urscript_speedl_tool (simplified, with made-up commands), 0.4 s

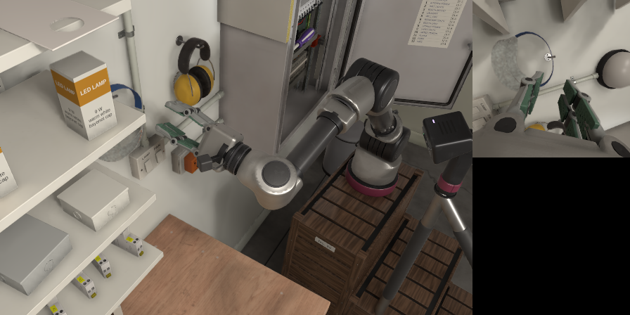R -107 538 699, -83 -18 52, 40 -84 35, 40. Camera 1106, 3 68 74, 100 -4 0

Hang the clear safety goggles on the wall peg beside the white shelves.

halt
